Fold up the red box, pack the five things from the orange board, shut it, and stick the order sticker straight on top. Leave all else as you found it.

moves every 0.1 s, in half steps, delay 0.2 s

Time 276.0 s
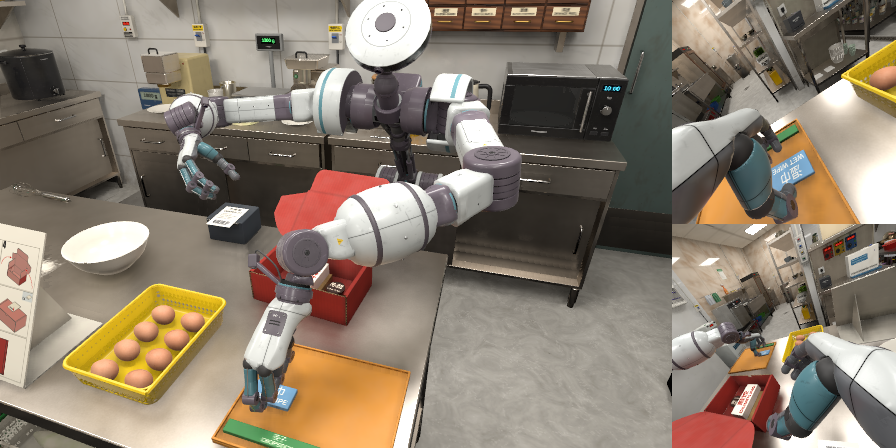C529 R424610504575559470461503408072t522512653i530605654m505604655e383604656 L468658380500600501532499595037t523482642i523402643m508446593e580592457

L500510500t501498495i501502495m500500499
L500510500t501497492i501503493m500500501
Lt501498493i501502494m500500502
L500504500t500499500i500501500m500500501
Lt500501500i500501499
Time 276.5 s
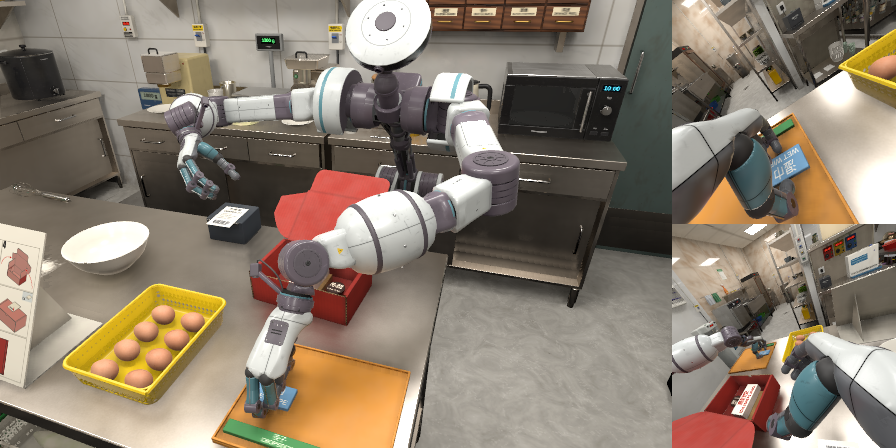C529 R424610504575559470461503408072t522512653i530605654m505604655e383604657 L468663380499600501532500595030t524477636i524407637m508446592e580595457

Lt500497500i500504500
Lt500494498i501507499
Lt500490499i501510500
Lt500491500i501511500
Lt501500499i501501499
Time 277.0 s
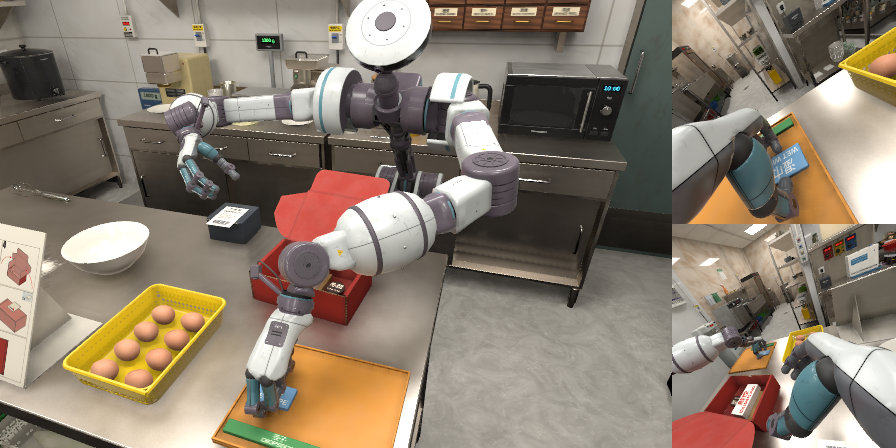C529 R424610504575559470461503408072t522512653i530605654m505604655e383604657 L468663380499600500532500595025t524474634i525411635m508446593e580595457

Lt501498498i501503497m500500497
Lm500501496
Lt500495499i500504499
Lt500495499i500505499m500500496
Li500506499m500500496
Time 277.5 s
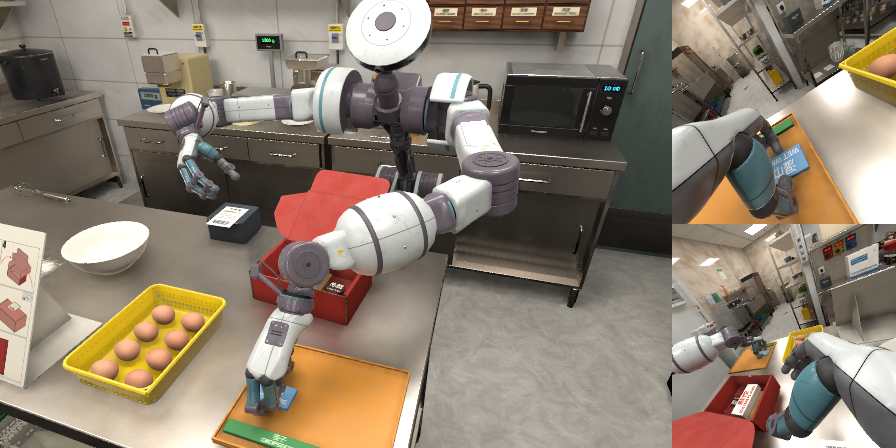C529 R424610504575559470461503408072t522512653i530605654m505604655e383604657 L468663380499600500532500595023t524472633i526413635m508446591e580595457

hold
L500494500t500494498i501507498m500500496
L500478500
L500454500m500500496
L500428500e504462498
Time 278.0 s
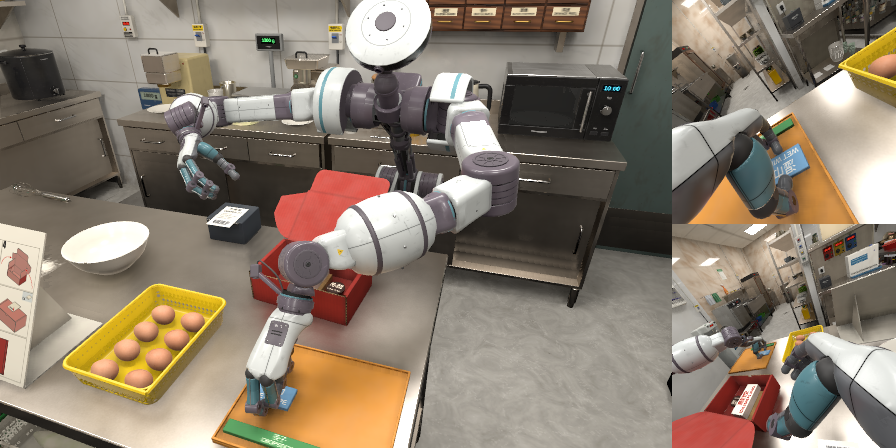C529 R424610504575559470461503408072t522512653i530605654m505604655e383604657 L468663380499600500532500595022t524472634i525413636m508446585e580595457

L501414513499502498500m500499497e513454499
L503412533e526452500
L509422557500502500500e539456499
L513430575m500499498e546456500
L516442589502502499500e546464500
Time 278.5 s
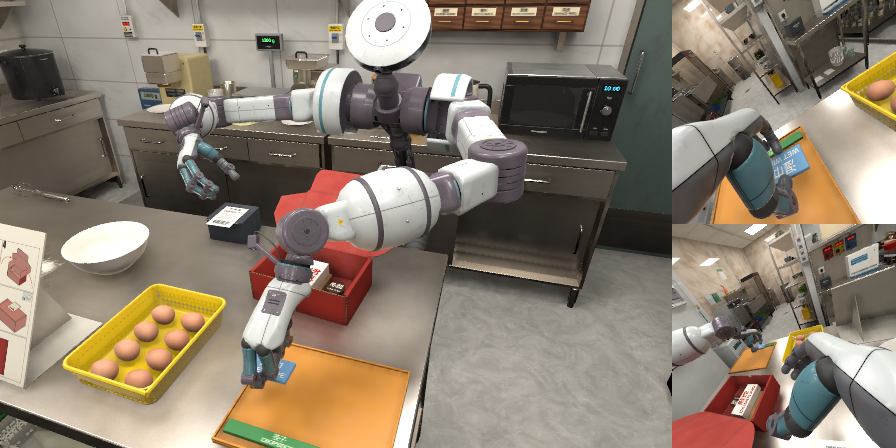C529 R424610504575559470461503408072t522512653i530605654m505604655e383604657 L468646383500600500533500594023t524472634i525413636m508445580e583586457

L515450596502504499500e546468502
L515462600e545476503
L516470602502504499500e538478503
L515484607e537484504
L517492606504504498500e532486504
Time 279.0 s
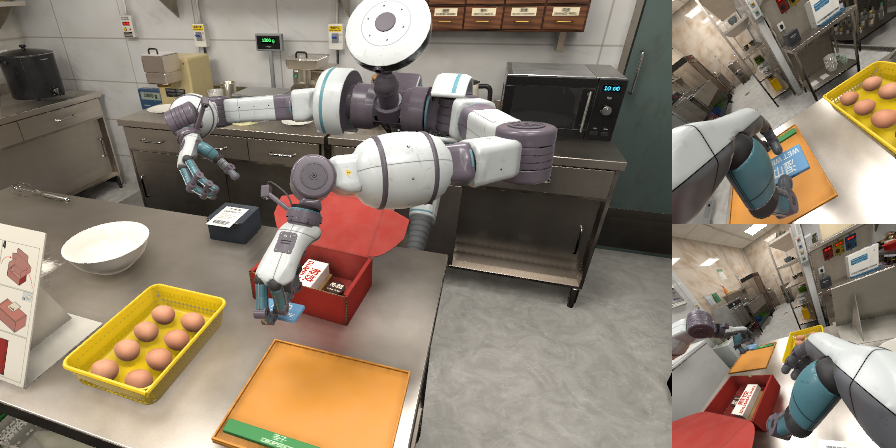C529 R424610504575559470461503408072t522512653i530605654m505604655e383604657 L472631405499600499535502594023t524472634i525413636m508444578e596577457

L516498608e528488503
L518502608504504498500e525496502
L516500608502504499500e519492503
L516502608e510492502
L515506607502504499500e505492502
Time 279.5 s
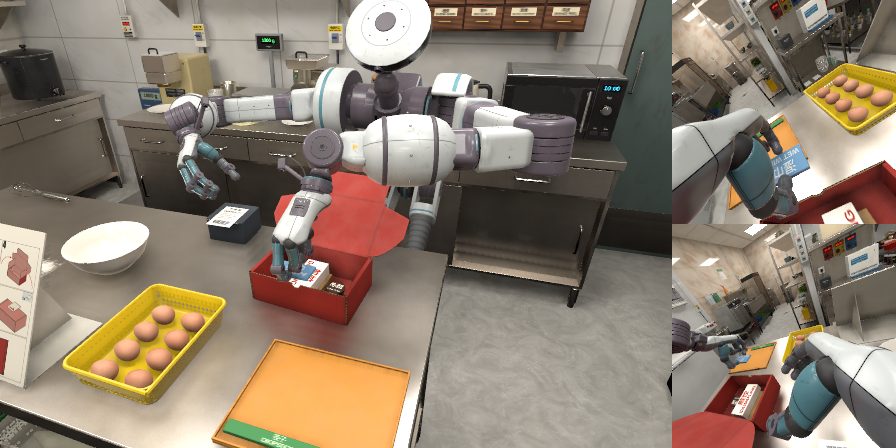C529 R424610504575559470461503408072t522512653i530605654m505604655e383604657 L476629432499600499538501593023t524472634i525413636m508444578e604574458

L516516602e500502500
L513538581e495516498
L506564550504502498500e494528496
L501582523e489538496
L501588508e496544495
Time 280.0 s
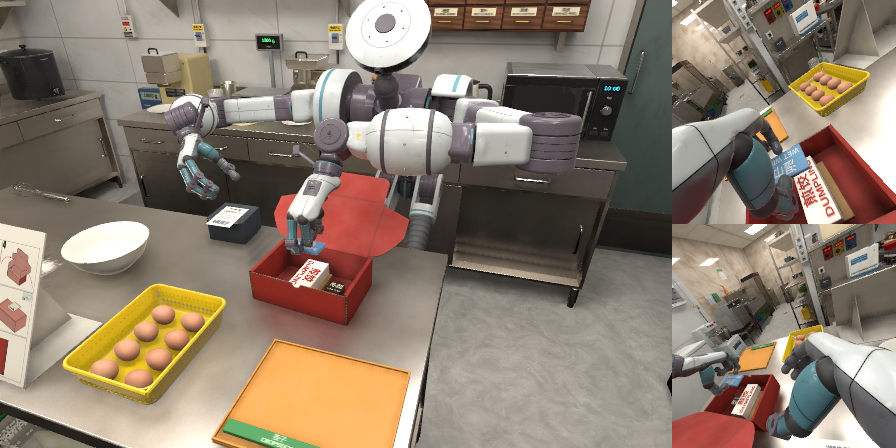C529 R424610504575559470461503408072t522512653i530605654m505604655e383604656 L481633458499600499540502592023t524472634i525413636m508444578e606574458

L501574502e497540497
L500554500500500500500e495530498
L501536502e499520498
hold
L500502500
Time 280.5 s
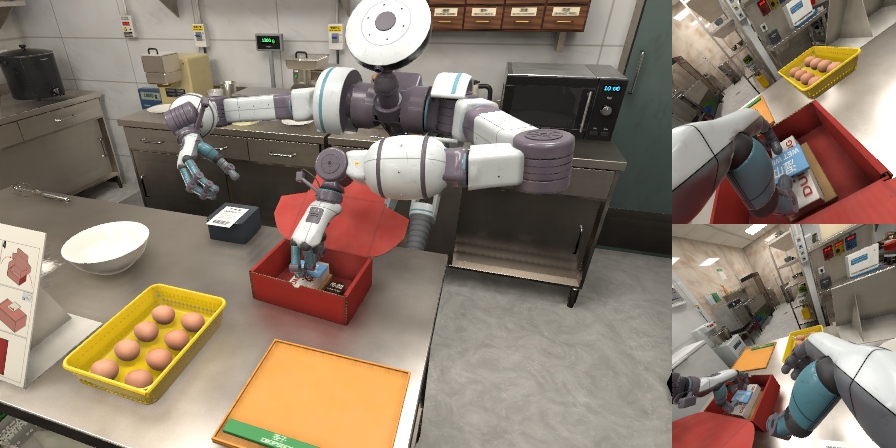C529 R424610504575559470461503408072t522512653i530605654m505604655e383604657 L481651461500600500541500591023t524472634i525413636m508444578e605583457

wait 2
L500500500
L500498500t501495498i501505498
L500496500t500498500i500502500
Lt500501500i500499500
hold
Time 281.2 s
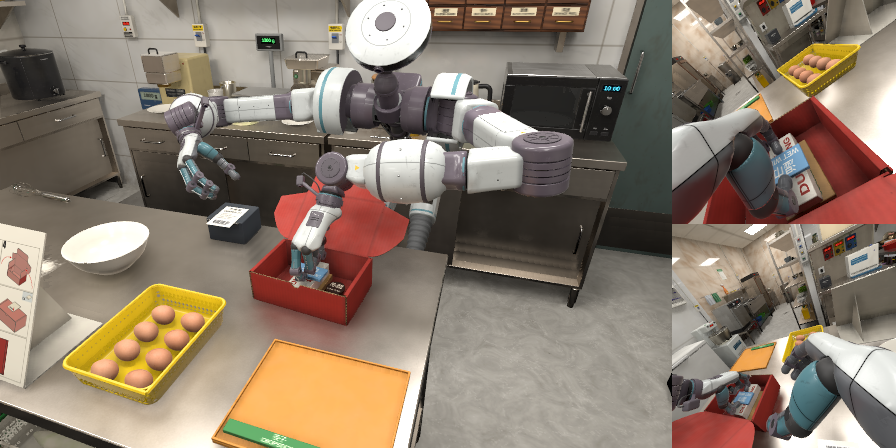C529 R424610504575559470461503408072t522512653i530605654m505604655e383604657 L481653461500600500541500591023t524472634i525413636m508444578e605584457

Lt500502500i500498500
Lt500502500i500497500m500500502
Lt500505502i499494501m500501507
Lt500505504i499494503
Lt500503503m500500507
